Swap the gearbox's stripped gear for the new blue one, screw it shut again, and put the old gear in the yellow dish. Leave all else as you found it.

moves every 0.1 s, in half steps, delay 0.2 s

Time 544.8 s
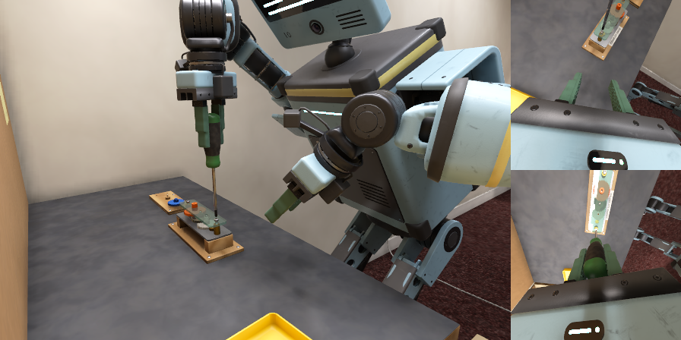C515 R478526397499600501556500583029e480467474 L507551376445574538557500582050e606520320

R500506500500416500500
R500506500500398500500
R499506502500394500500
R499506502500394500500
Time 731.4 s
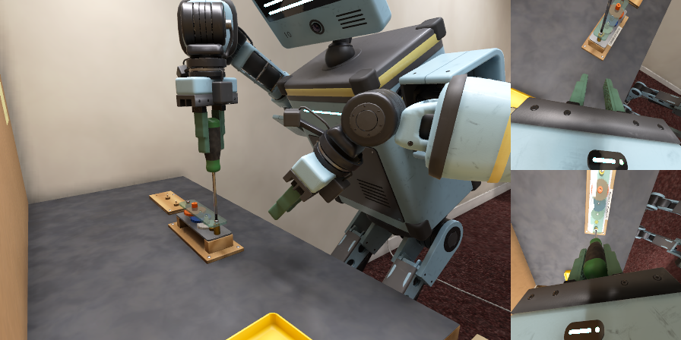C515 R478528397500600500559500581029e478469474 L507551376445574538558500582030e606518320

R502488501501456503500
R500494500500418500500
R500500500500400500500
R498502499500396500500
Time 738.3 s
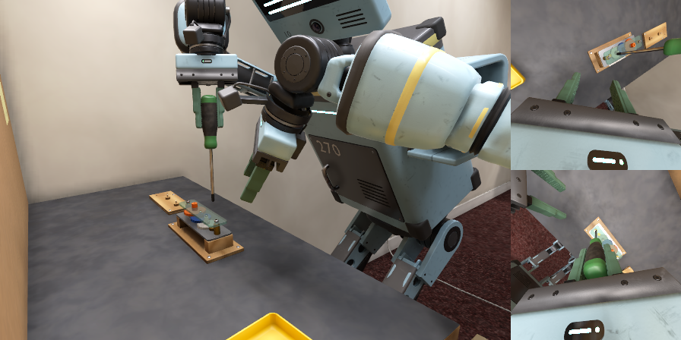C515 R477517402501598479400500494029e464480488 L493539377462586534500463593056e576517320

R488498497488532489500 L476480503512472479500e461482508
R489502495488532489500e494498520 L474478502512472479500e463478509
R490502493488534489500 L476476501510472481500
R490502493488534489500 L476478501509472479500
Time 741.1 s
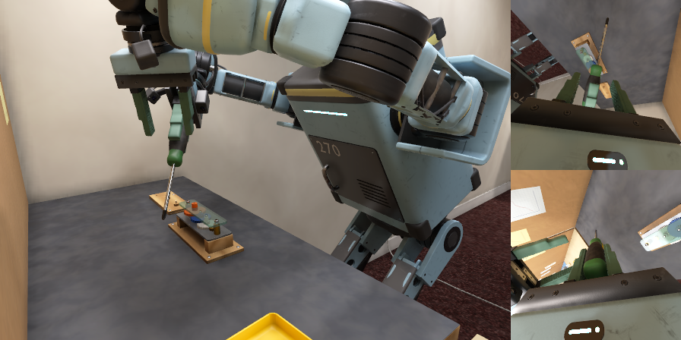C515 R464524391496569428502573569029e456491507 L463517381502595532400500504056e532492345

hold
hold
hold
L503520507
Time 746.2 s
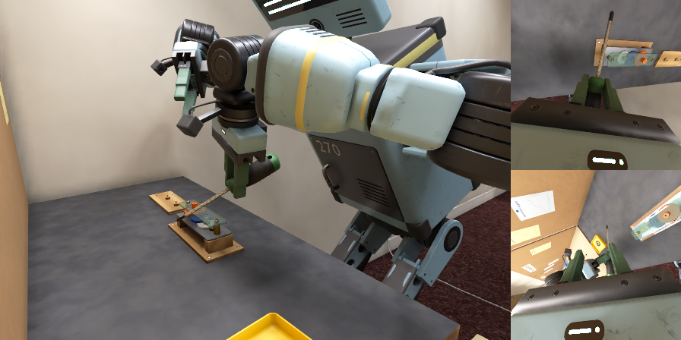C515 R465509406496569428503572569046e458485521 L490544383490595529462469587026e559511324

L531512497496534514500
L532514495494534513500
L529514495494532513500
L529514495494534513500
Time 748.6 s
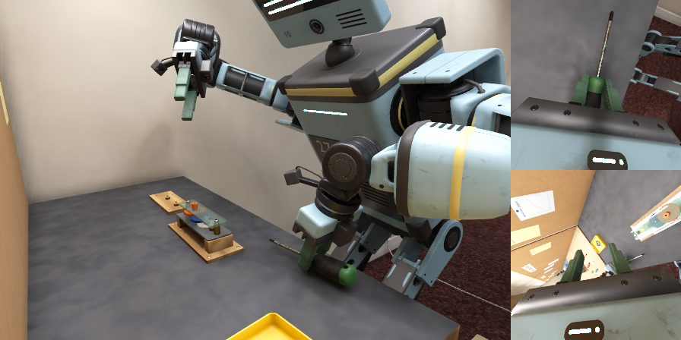C515 R465509406496569428503572569046e458485521 L521578379477593528578500563026e597523319

L500504500
L500508500
L500510500
L500510500
L500500500
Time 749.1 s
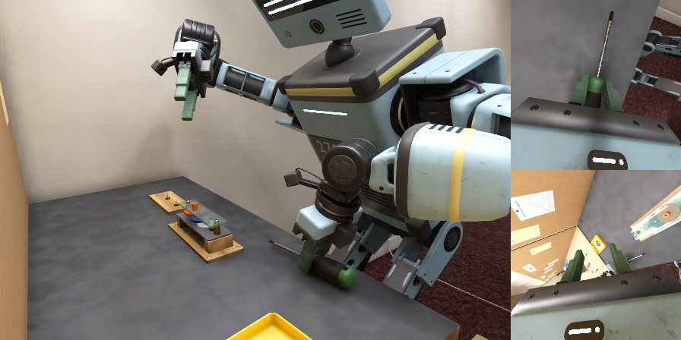C515 R465509406496569428503572569046e458485521 L521579379477593528578500563026e597523319

hold
hold
hold
hold
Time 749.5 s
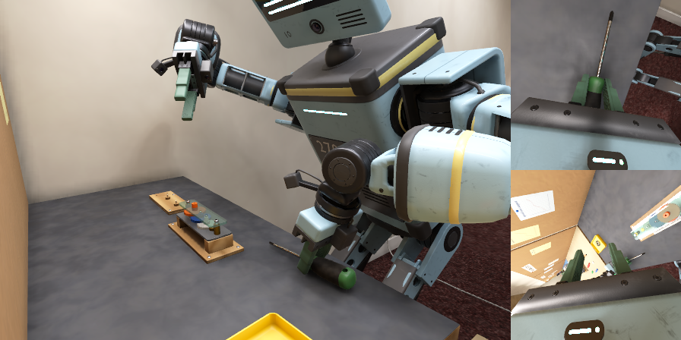C515 R465509406496569428503572569046e458485521 L521580379477593528578500563026e597523319

hold
L500500500500500500530
hold
hold
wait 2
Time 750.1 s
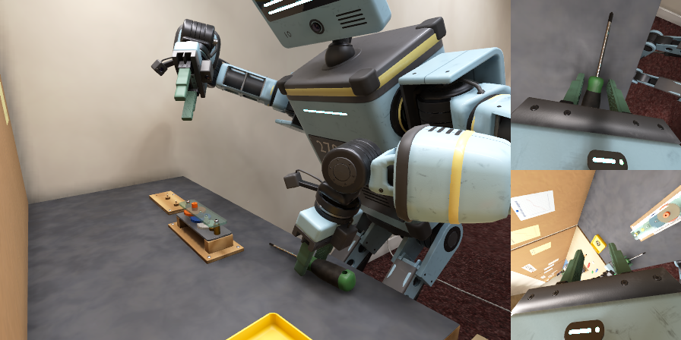C515 R465509406496569428503572569046e458485521 L521580379477593528578500563049e597523319

L502488501
L502470501
L501448498
L502430497
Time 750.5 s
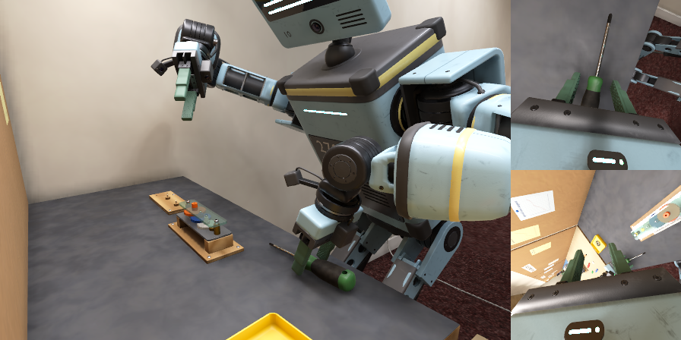C515 R465509406496569428503572569046e458485521 L521578379477593528578500563056e597523319

L504420493
L507414490
L511414488
L509420489
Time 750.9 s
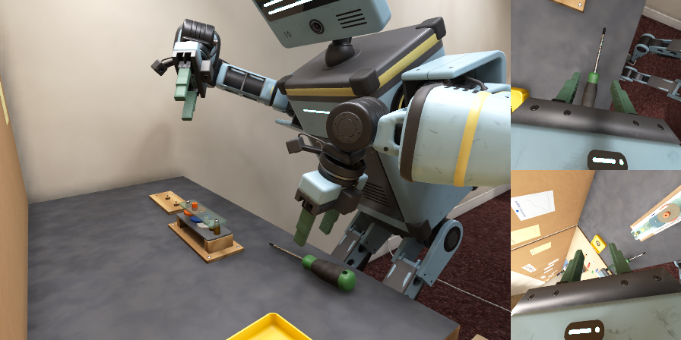C515 R465509406496569428503572569046e458485521 L522559377477593528577500563056e599517319

L507434490
L504454493
L502474497
hold
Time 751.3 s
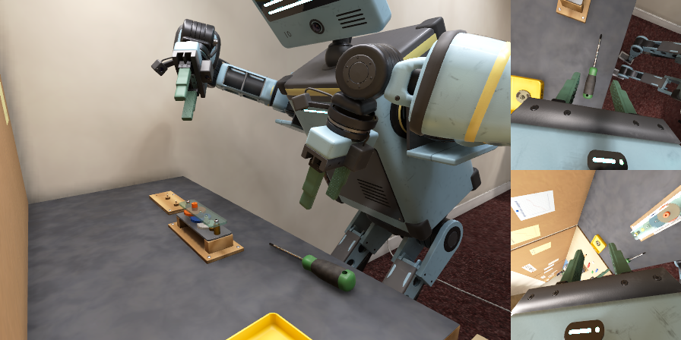C515 R465509406496569428503572569046e458485521 L524545375477593529577500563056e599514319

hold
hold
hold
hold
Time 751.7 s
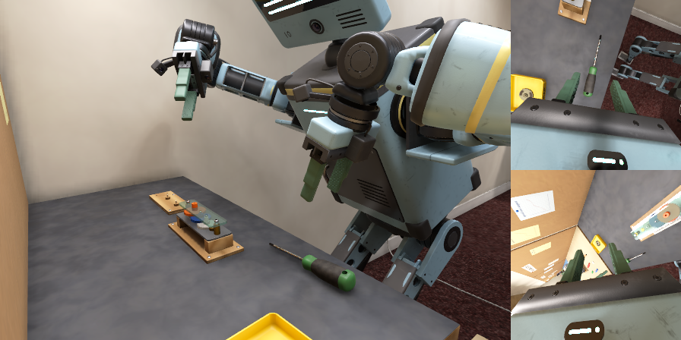C515 R465509406496569428503572569046e458485521 L524543375477593529578500563056e599513319

hold
hold
hold
hold
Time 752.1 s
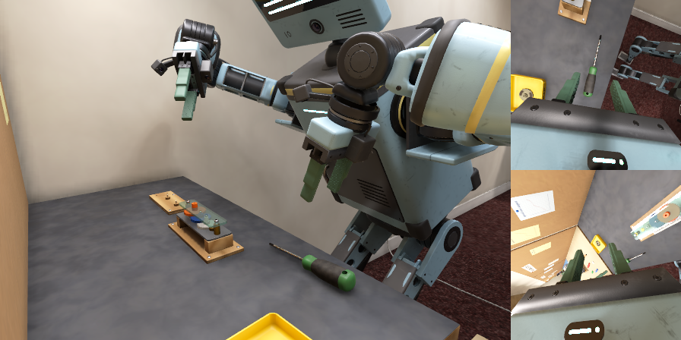C515 R465509406496569428503572569046e458485521 L524543375477593529578500563056e599513319

hold
hold
hold
hold
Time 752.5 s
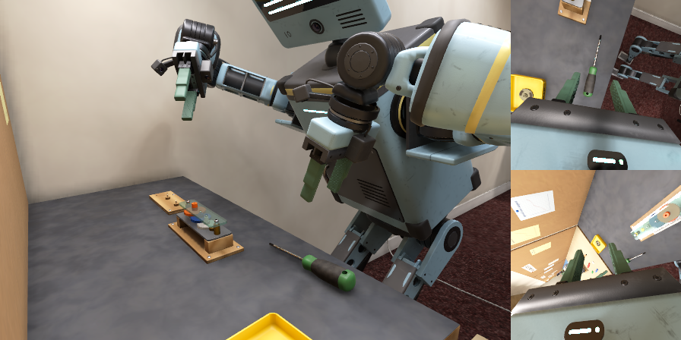C515 R465509406496569428503572569046e458485521 L524543375477593529578500563056e599513319

done
